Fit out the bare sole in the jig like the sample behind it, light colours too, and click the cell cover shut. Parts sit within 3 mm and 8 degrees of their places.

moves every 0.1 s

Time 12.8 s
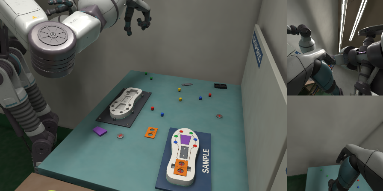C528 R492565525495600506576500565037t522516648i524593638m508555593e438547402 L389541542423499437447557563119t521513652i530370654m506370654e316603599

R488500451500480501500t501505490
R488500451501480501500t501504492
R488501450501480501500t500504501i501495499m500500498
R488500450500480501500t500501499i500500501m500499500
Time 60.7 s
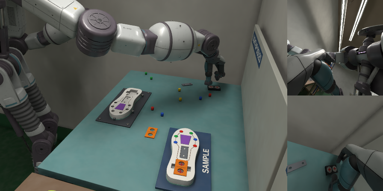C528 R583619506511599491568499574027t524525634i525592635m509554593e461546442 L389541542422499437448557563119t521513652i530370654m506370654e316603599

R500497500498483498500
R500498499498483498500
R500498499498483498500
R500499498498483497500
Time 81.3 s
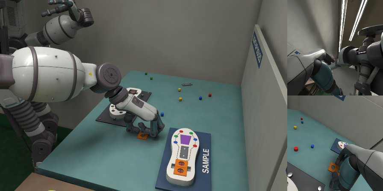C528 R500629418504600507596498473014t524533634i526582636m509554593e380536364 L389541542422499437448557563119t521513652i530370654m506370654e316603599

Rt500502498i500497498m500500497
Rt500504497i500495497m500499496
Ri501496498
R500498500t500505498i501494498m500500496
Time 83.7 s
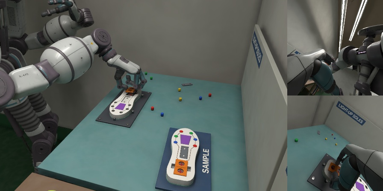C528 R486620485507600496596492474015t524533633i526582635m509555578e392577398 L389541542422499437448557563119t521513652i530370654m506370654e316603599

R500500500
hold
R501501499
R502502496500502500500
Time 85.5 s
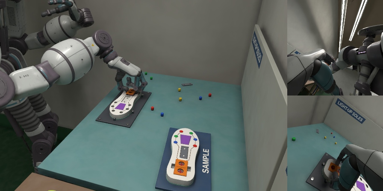C528 R487622484506600496596493472015t524533633i526582635m509555578e391578399 L389541542422499437448557563119t521513652i530370654m506370654e316603599

Rt500499500i500501500
hold
Rt500498500i500502500
Rt500496500i499504500m500499505
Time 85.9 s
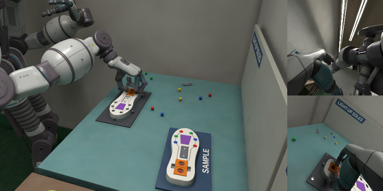C528 R487622484506600496596493472017t524532633i526583635m509555578e391578399 L389541542422499437448557563119t521513652i530370654m506370654e316603599

Rt500497500m500499507
Rm500500507
R500499500m500500507
R500493500500501500500
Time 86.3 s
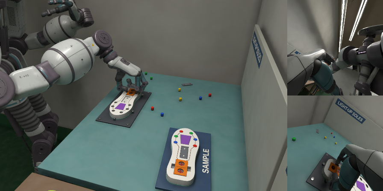C528 R487622484506600496596493472021t524529633i525586635m509555585e391578399 L389541542422499437448557563119t521513652i530370654m506370654e316603599

R502485501500503500500t500502500i500498500m499500507
R509480505500506500500i500498499m500500504
R517481510501508500500t501504499i501496498m500500499
R527486516501512500500t500499500i500499500m500500501e527514534
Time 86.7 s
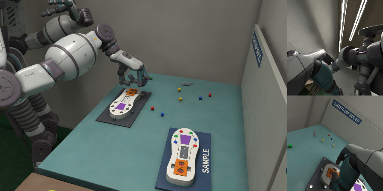C528 R489615485506600496594493466018t524531633i525585635m509554592e396580404 L389541542422499437448557563119t521513652i530370654m506370654e316603599

R535491520501514500500t500501500i500498500m499500500
R540496523501516500500t500500501i500501501m500500502
R542499525502517500500m500500501
R543499525502517499500e534509555
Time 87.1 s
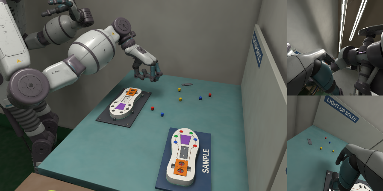C528 R506612495505600498583494445017t524532634i526584635m508554592e409587424 L389541542422499437448557563119t521513652i530370654m506370654e316603599

R543499525501517499500e535503553
R543500525501517499500e534500553
R543501525502517498500e532497554
R543503525502517498500e530494553
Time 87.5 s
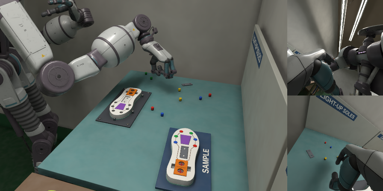C528 R524612505505600499567496426017t524532634i526584635m508554593e423587446 L389541542422499437448557563119t521513652i530370654m506370654e316603599

R542504525501517498500e529490553
R540509524501516498500e527488552
R538513522501516498500e524486548
R533515518501514498500
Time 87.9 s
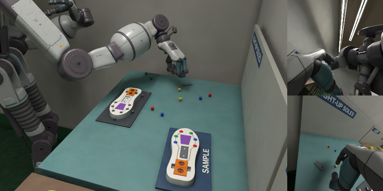C528 R541615515507600500548496412017t524532634i526584635m508554593e435582468 L389541542422499437448557563119t521513652i530370654m506370654e316603599

R526515514501511498500
R519513510501508498500
R512511506500506498500
R506506503
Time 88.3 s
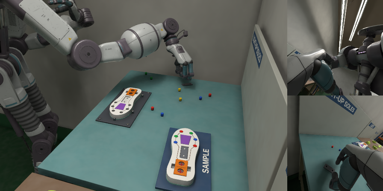C528 R549620519508600499536496407017t524532634i526584635m508554593e440577480 L389541542422499437448557563119t521513652i530370654m506370654e316603599

hold
hold
hold
R504503499
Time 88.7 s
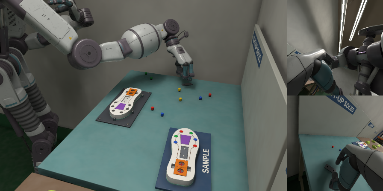C528 R550621519509600499535496407017t524532634i526584635m508554593e441577480 L389541542422499437448557563119t521513652i530370654m506370654e316603599

R508505498
R510509497
R510512497
R508513498500501500500
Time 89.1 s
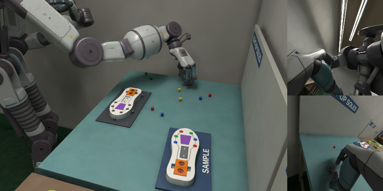C528 R553625518509600499535496407017t524532634i526584635m508554593e442576482 L389541542422499437447557563119t521513652i530370654m506370654e316603599

R504512499
R501511500
R499509500
hold
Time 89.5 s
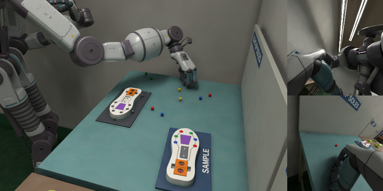C528 R554629518509600499535496406016t524532633i526584635m508554593e442575483 L389541542422499437448557563119t521513652i530370654m506370654e316603599

Rt500499500
hold
hold
R500500499t499500500i500499500
R500499499t500502500i500497499m500500498
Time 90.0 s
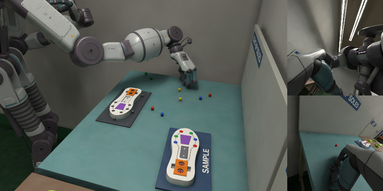C528 R554629518509600499535496406016t524532633i526584635m508554593e442575483 L389541542422499437447557563119t521513652i530370654m506370654e316603599

Rt500505499i500495498m500499496
Rt501505499i501495499
Rt500505499m500500496
Rt500498501i500501502m500501504
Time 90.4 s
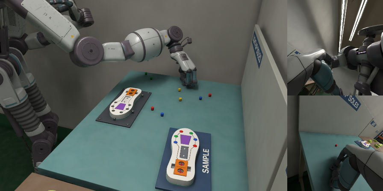C528 R554629518509600499535496406008t525538632i527579634m508554588e442575483 L389541542422499437448557563119t521513652i530370654m506370654e316603599

Rt500500501i500499501
Rt499501501i500496501
Rt499503500m500500501
Rt499504500i500495500
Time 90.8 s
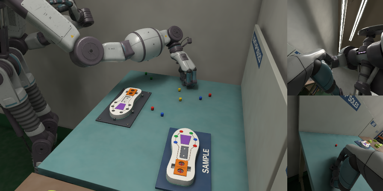C528 R554629518509600499535496406006t524538633i527575635m508554593e442575483 L389541542422499437448557563119t521513652i530370654m506370654e316603599

Rt500504500i500495500
Ri500495500
Rt501500499i501499499
Rt501502498i501497498m500500497
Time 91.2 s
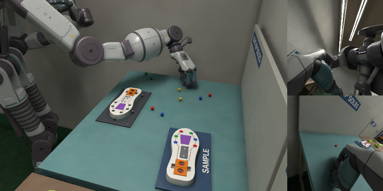C528 R554629518509600499535496406005t524539633i527574636m508554593e442575483 L389541542422499437448557563119t521513652i530370654m506370654e316603599

Rt501505497i501495497m500499496
hold
Rt501506498i501494498m500500496
Rm500500496
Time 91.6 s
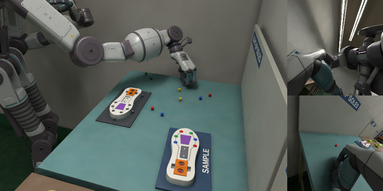C528 R554629518509600499535496406005t524539633i527573636m509554588e442575483 L389541542422499437448557563119t521513652i530370654m506370654e316603599

Rm500500496
Rm500500496
R500499500
R500493500500499500500m500500496
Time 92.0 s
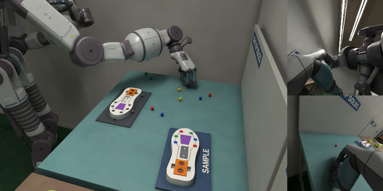C528 R554628518509600499535496406005t524539633i527573636m509554583e442575483 L389541542422499437447557563119t521513652i530370654m506370654e316603599

R500485500500497500500
R496475497500494500500m500501497e500501484
R491469493500492500500e497504475
R483470487500489500500
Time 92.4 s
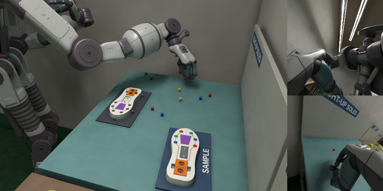C528 R552617517510600500543496410005t524539633i527573636m509555580e442576477 L389541542422499437447557563119t521513652i530370654m506370654e316603599

R473476481500487501500m500501499
R463486475500486501500
R457492470500485501500e467520443
R453499468500484501500e463517438
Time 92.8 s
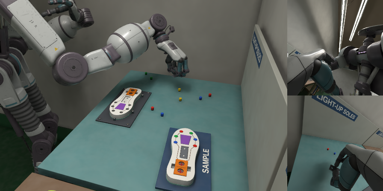C528 R537612506509600501561496421005t524539633i527573636m509556579e431584457 L389541542422499437447557563119t521513652i530370654m506370654e316603599

R453500467500483501500e461512437
R453501468501483501500e460507438
R453501468501484501500e459502438
R452502468500484501500e458497439
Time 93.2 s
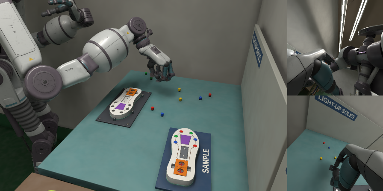C528 R517612494508600504578496437005t524539633i527573636m509556579e415587432 L389541542423499437447557563119t521513652i530370654m506370654e316603599

R453500468500484501500e458491438
R453501468500483501500e457485438
R453503468500483501500e456479437
R454507468500484501500e456473438
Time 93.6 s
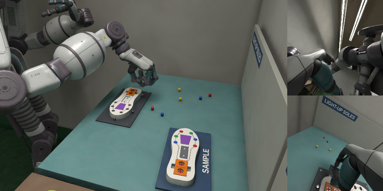C528 R498612481507600505590496457005t524539633i527573636m509556579e397582407 L389541542422499437447557563119t521513652i530370654m506370654e316603599

R457512470501485501500e457467442
R463515475501486501500e463467451
R471515480500489501500e472470461
R479516486500492501500e480478474
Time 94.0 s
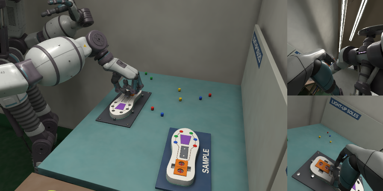C528 R483619471505600506597496474005t524539633i527573636m509556579e382569386 L389541542422499437447557563119t521513652i530370654m506370654e316603599

R487510491501494500500
R493506495
hold
hold
hold
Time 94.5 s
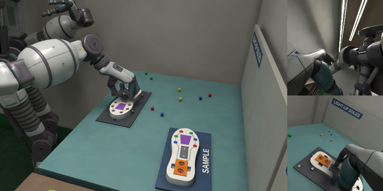C528 R481620469505600507597497478005t524539633i527573636m509556579e378564382 L389541542422499437447557563119t521513652i530370654m506370654e316603599

R502501499500502500500
R502501497501505500500
R503501496502506499500
R502500495502505499500
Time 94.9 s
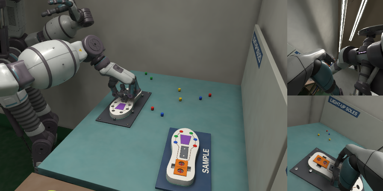C528 R482621468506599508596496472005t524539633i527573636m509556579e377566383 L389541542422499437447557563119t521513652i530370654m506370654e316603599

R502501497
R501501499
R500502500500501500500
R500502500
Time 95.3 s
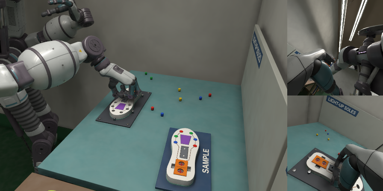C528 R482621468507599509595496470005t524539633i527573636m509556579e376566383 L389541542422499437447557563119t521513652i530370654m506370654e316603599

R500502500
hold
R500501500
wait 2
R500500500
Rt501505498i500496498
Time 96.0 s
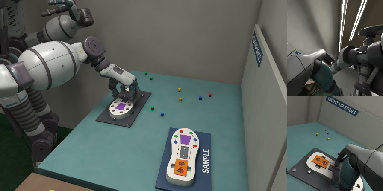C528 R482622468507599509595496470005t524539633i527573636m509556579e376567384 L389541542422499437448557563119t521513652i530370654m506370654e316603599

Rt500502499i500499499
Rt500499500i500501500
hold
Rt500498500i500501500
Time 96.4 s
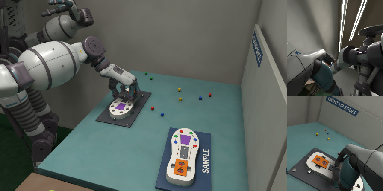C528 R482622468507599509595496470006t524538633i527574636m509556579e376567384 L389541542422499437447557563119t521513652i530370654m506370654e316603599

Rt500498500i500502500
Rt500496500i500504500
Ri500503500
hold
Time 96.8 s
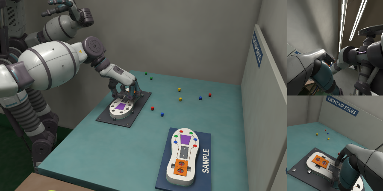C528 R482622468507599509595496470011t524535633i527577636m509556579e376567384 L389541542422499437448557563119t521513652i530370654m506370654e316603599

Rt500501500i499502500m500499506
R500499500m500499507
R500496500
R500491500t500501500m500500504
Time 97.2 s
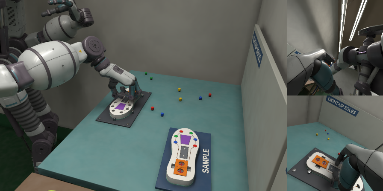C528 R482621468507599509595496470011t524536633i526579636m509554585e376567383 L389541542422499437447557563119t521513652i530370654m506370654e316603599

R500484500t500501500m500500505
R500477500m500500505
R500474500t500501500m500500504
R500476500m500500503e509490493
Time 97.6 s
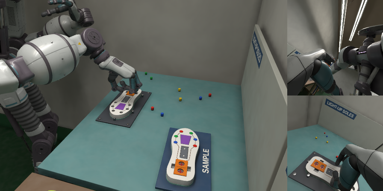C528 R482613468507599509595496470010t524537633i526579636m509554591e378565382 L389541542422499437448557563119t521513652i530370654m506370654e316603599

R500483500e507492494
R500490500
R500495500
hold
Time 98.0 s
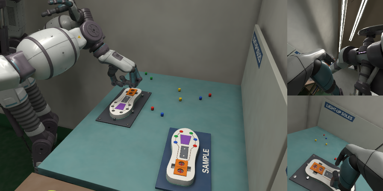C528 R482608468507599509595496470010t524537633i526579636m509554592e380563381 L389541542422499437447557563119t521513652i530370654m506370654e316603599

R500500500
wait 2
Rt501497505i499505506m500500505
Rt500483516i500521517m499507528
Rt501469520i501539518m498535553
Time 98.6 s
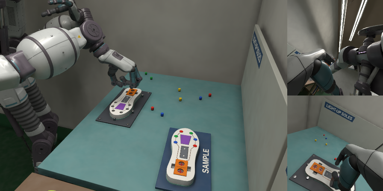C528 R482608468507599509595496470018t524532640i525587644m509554601e380563381 L389541542422499437448557563119t521513652i530370654m506370654e316603599

Rt501457513i504542510m495565553
Rt499465503i506524502m498563532
Rt497480499i507510499m504544509
Rt497492498i505504499m505520500
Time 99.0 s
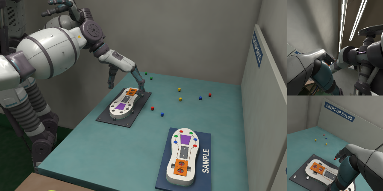C528 R482608468507599509595496470115t523488652i531626655m505622655e380563381 L389541542422499437448557563119t521513652i530370654m506370654e316603599

hold
Rt499500500
R501500503500499500500t499506502i500497501m500495501
R503500510t500509501i500494500m500491500
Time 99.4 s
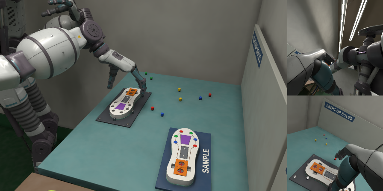C528 R482608468507599509595496470119t521488652i534628654m509629654e380563381 L389541542422499437448557563119t521513652i530370654m506370654e316603599

R505500520499498500500t500511501i500491500m500488500
R507500531499497501500t500511500i500490499m500489500
R510499540499496501500t500510500i500491500m500489501
R512500548498496501500t500511500i500490500m500489500
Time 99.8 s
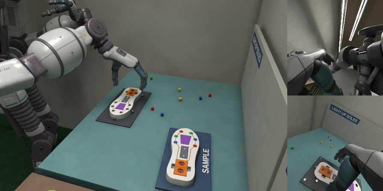C528 R485608480505600508597497474093t521502653i533615655m509615655e387571390 L389541542422499437448557563119t521513652i530370654m506370654e316603599

R513500553497495501500t500511500i500490500m500489500e534528546
R513500557498495501500t500511500i500489500m500489500e536525548
R514499557498495500500t500510500i500489500m500489500e534521548
R513500557498495500500t500509500i500489500m500488500e532518549
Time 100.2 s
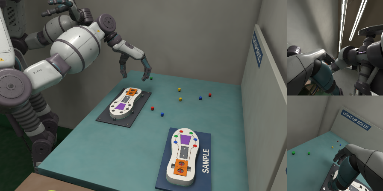C528 R490608502503600505598498481066t521515653i533602655m509601655e401582410 L389542542422499437448557564119t521513652i530370654m506370654e316603599

R514499556498494500500t500509500i500489500m500488500
R513502556498494501500t500509500i500489500m500489500
R513505555498495501500t500509500i500489500m500489500
R513508554498495500500t500509500i500489500m500489500e524507547
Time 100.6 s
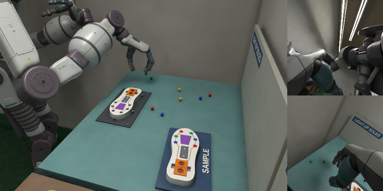C528 R496608525502600501599498489042t521525653i533588655m509587655e414587431 L389541542422499437448557564119t521513652i530370654m506370654e316603599

R511513550498495500500t500510500i500489500m500494500e520504541
R509516541499496500500t500511500i500494500m500494500e513503533
R508515531499497500500t500506500m500499500
R505513521t500502499i500497499m500495499
